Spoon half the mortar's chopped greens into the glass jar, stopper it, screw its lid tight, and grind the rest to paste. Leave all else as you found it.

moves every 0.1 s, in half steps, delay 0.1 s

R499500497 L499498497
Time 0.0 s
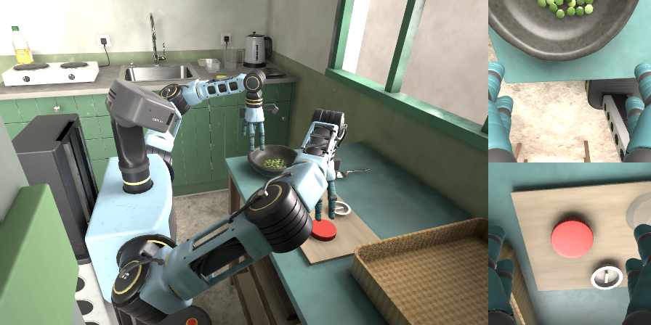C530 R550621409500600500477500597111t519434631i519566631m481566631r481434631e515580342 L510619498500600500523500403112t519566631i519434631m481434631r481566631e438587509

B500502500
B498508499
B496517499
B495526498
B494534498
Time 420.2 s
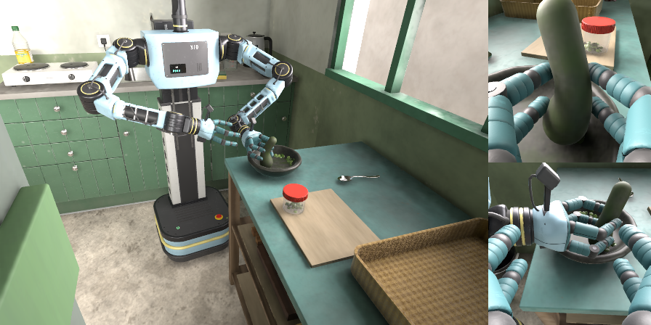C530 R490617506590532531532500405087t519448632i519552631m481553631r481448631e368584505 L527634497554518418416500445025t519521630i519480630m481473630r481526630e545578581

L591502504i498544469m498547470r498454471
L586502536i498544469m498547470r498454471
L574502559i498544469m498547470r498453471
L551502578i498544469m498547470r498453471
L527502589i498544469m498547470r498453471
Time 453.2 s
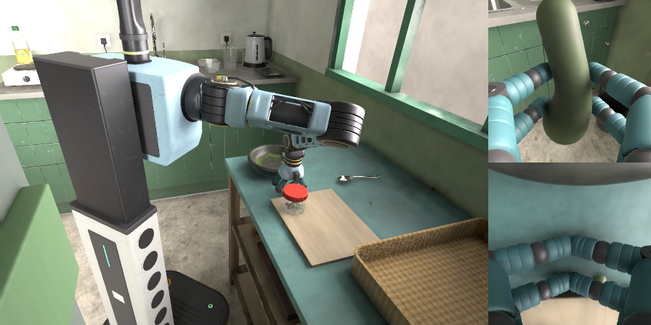C530 R543658467498600507597500526000t519495609i519505609m481505609r481494609e554563399 L433609567532519593595499468025t519520630i519480630m481473630r481526630e344574524

Rt500502497i500495494m500495495r500506494
Rt500499500i500500499m500500499r500500499
Rt500499500m500501499r500500499
R498492499t500499500i500500499r500500499
R499484497
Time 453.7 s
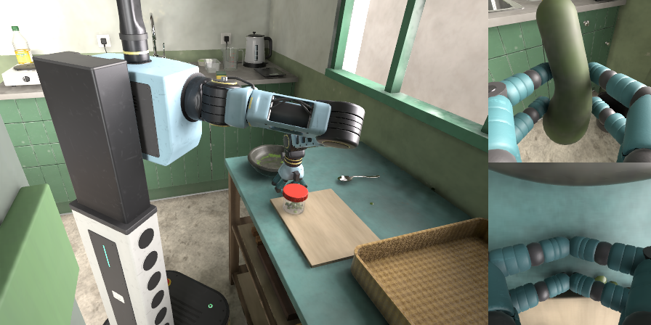C530 R543658467498600507597500526000t519493608i519507608m481506608r481493609e554563399 L433609568532519593595499468025t519520630i519480630m481473630r481526630e344574524

R499478497
R499478497t500502498i500496497m500496497r500504497
R498482499t500508493i500488489m500488489r500512489
R498490499t500510491i500485485m500485485r500515485
Rt500506495i500490491m500491491r500510490
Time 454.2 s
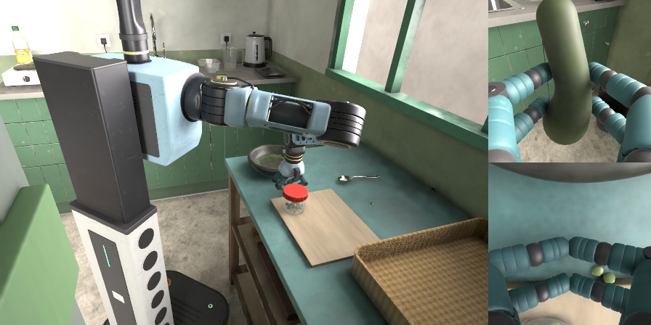C530 R543654467498600507597500526000t519495606i519505606m481505606r481495606e554562397 L433609567532519593595499468025t519520630i519480630m481473630r481526630e344574524

Rt500502499i500495497m500496497r500505496
Rt500499501i500501500m500501500r500500499
Rt500497502i500503502m500503502r500497502
R503498499500498500500t500497501i500503501m500503501r500497501
R512498500500494500500t500494502i500507502m500507502r500493502
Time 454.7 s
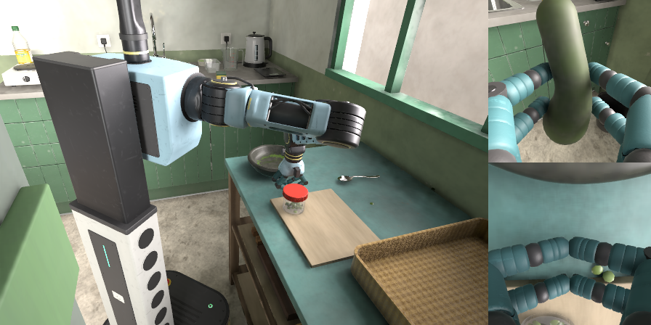C530 R543654467498600507597500526000t519492607i519507608m481507607r481492607e554562397 L433609567532519593595499468025t519520630i519480630m481473630r481526630e344574524

R518496502500490500500t500491502i500510502m500510502r500490502
R522496502500486500500t500492501i500509501m500509501r500491501
R525494501500486500500r500495500
R527494502500486500500t500499500i500502500m500502500r500499500 Li499544470m499547473r499453469
R522494502500488500500t500501500i500499500m500499500
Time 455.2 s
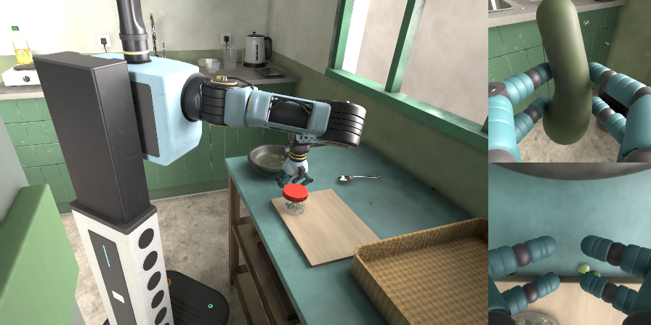C530 R548653468497600507594500535019t519482609i519517609m481518609r481483609e554562397 L433609568532519593595499468025t519520630i519480630m481473630r481526630e344574524

Rr500501500
Rt500501500r500501500
Rt500501500r500501500
Rt500501500i500499500m500499500r500501500
Rr500501500
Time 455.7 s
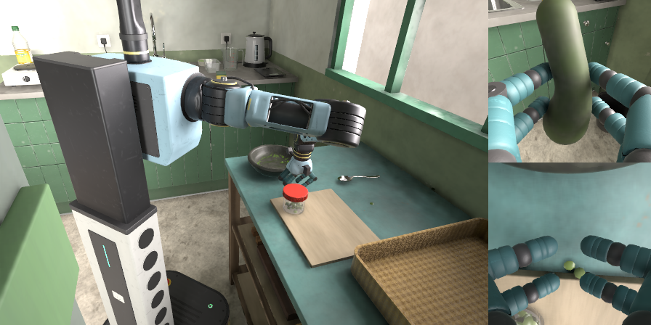C530 R550653468497600506593500538016t519484609i519516609m481516609r481484609e554561397 L433609568532519593595499468025t519520630i519480630m481473630r481526630e344574524

R499500497t500499500i500501500m500500501r500499500
R499504497t500499500i500501500r500499500
R499508497498500499500r500499500
R499512497r500501500
R499514497r500501500
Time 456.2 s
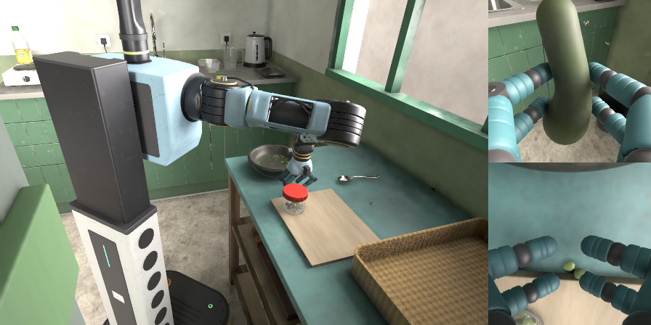C530 R550654468497600506593500538017t519483609i519516609m481516609r481483609e554562398 L433609567532519593595499468025t519520630i519480630m481473630r481526630e344574524

R498514496
R498512496498500499500
R498512496
R499512497
R499514497
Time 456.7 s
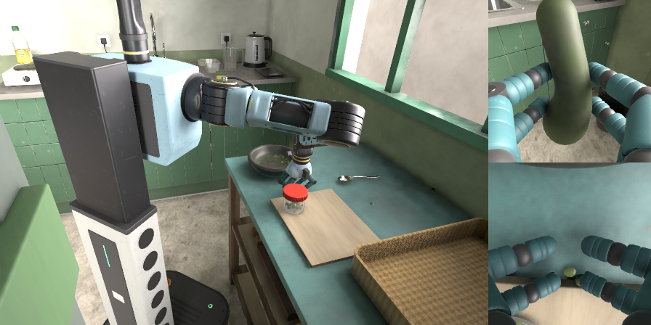C530 R550657468498600505593500538017t519483609i519516609m481516609r481484609e554563399 L433609567532519593595499468025t519520630i519480630m481473630r481526630e344574524

R499512497t500501500
R499508497
R499498497
hold
Rr500499501
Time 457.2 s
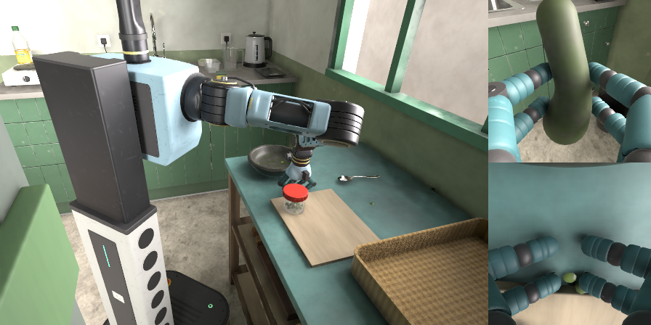C530 R550658468498600505593500538016t519484609i519516609m481516609r481484609e554563400 L433609568532519593595499468025t519520630i519480630m481473630r481526630e344574524

hold
hold
hold
hold
hold
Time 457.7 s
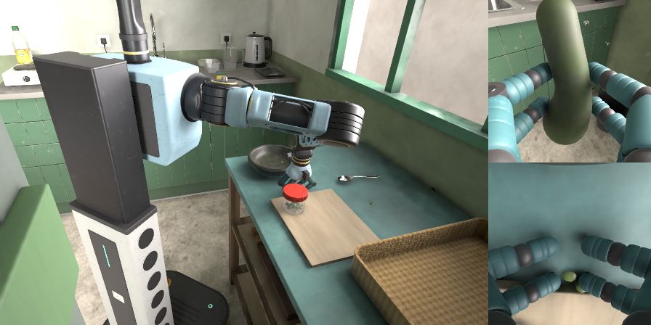C530 R550658468498600505593500538016t519484609i519516609m481516609r481484609e554563400 L433609567532519593595499468025t519520630i519480630m481473630r481526630e344574524

hold
Rt500502500i500498500m500498500r500502500
Rt500502499i500496498m500496498r500504498
R497498498t500505497i500492495m500492495r500508495
Rt500507495i500489492m500489492r500511492
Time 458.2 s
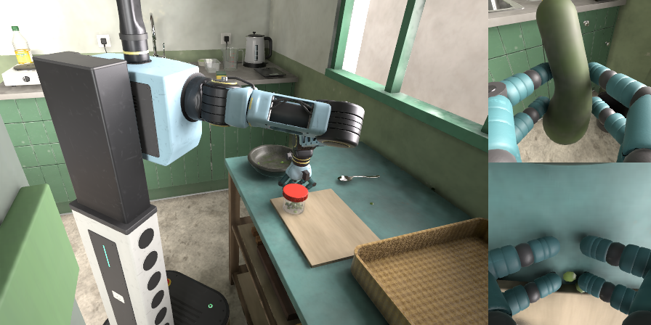C530 R550658468498600505593500538011t519486608i519514608m481513608r481486608e554563400 L433609568532519593595499468025t519520630i519480630m481473630r481526630e344574524

R497500498t500506496i500491494m500491494r500509494
Rt500499502i500501503m500501503r500499503
Rt500496504i500506506m500506506r500494506
hold
Rt500503502i500498503m500497503r500503503
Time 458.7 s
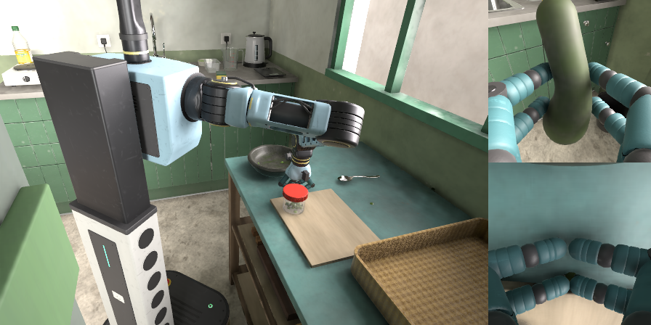C530 R550658467498600505593500538005t519489608i519510607m481510608r481490608e554563400 L433609568532519593595499468025t519520630i519480630m481473630r481526630e344574524

R499500497m500496501r500504501
Rt500505500i500495500m500495500r500505500
Rt500505500i500495500m500495500r500505500
Rt500505500i500495500m500501501r500505500
Rt500505500i500495500m500502500r500505500
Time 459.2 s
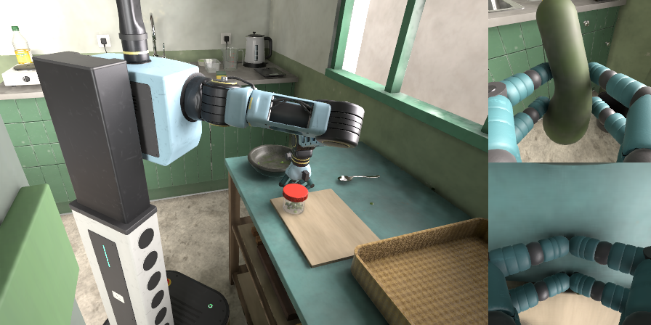C530 R550658467498600505593500538000t519494610i519506610m481506609r481494610e554563400 L433609568532519593595499468025t519520630i519480630m481473630r481526630e344574524

R498500499t500506499i500494499r500506499
Rt500503497i500496496m500496499r500503497
Rt500505495i500491493m500491496r500506495
Rt500508492i500487489m500487492r500510491
Rt500509492i500486488m500487491r500511490 Li499544470m499547473r499454469
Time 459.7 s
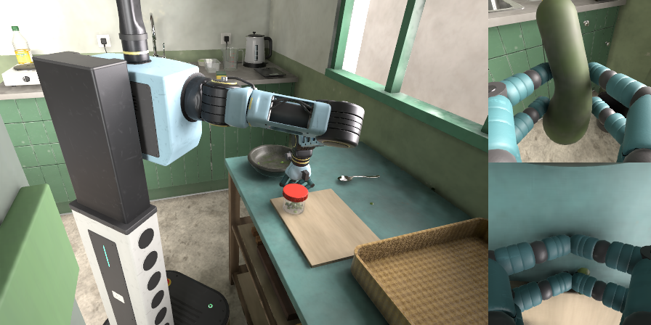C530 R550658467498600505593500538000t519495610i519506611m481506609r481496610e554563400 L433609568532519593595499468025t519520630i519480630m481473630r481526630e344574524

Ri500487489
Lt500471485i499544470m499547473r499453469
Li499544470m499547473r499454469
hold
hold
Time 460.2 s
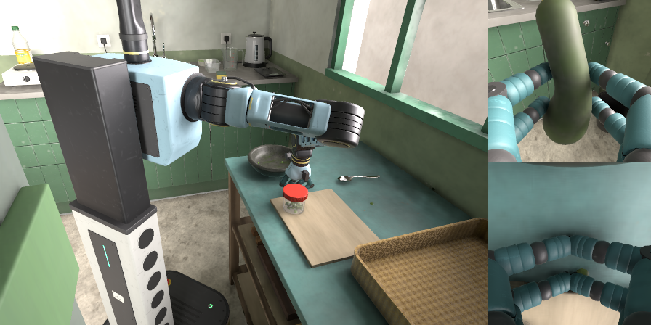C530 R549658467498600505593500538000t519496610i519506610m481506609r481496610e554563400 L433609568532519593595499468024t519520630i519480630m481473630r481526630e344574524

hold
hold
R499492497
R498484499
R500478500
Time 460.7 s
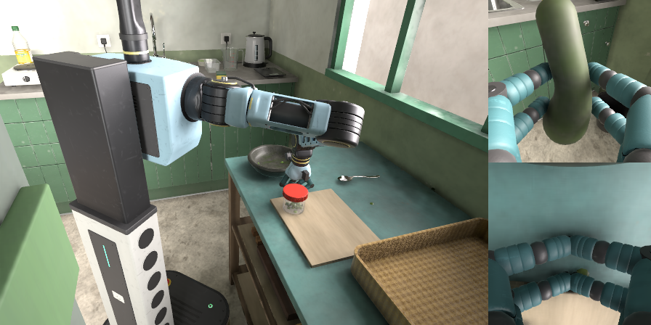C530 R550658467498600505593500538000t519496610i519506610m481506609r481496610e554563399 L433609568532519593595499468024t519520630i519480630m481473630r481526630e344574524

R497476501
R498482499
hold
hold
Rt500503497i500495495m500495497r500504496
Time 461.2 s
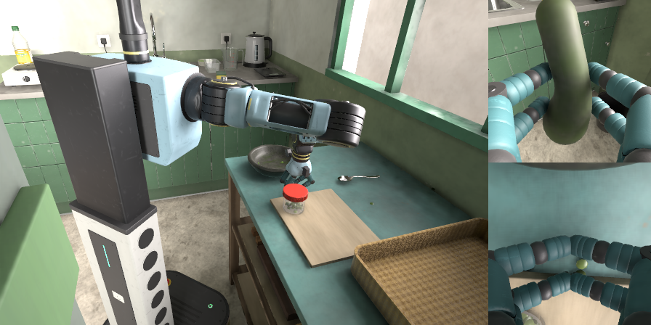C530 R549654468498600505593500538000t519496610i519506610m481506609r481496610e554562398 L433609567532519593595499468024t519520630i519480630m481473630r481526630e344574524

Rt500500499i500498498m500499500r500501499
Rm500499499r500501498
Rt500501498i500497497m500498498
Rt500501498
R502500501502502501500t500499499i500500498m500500499r500500498
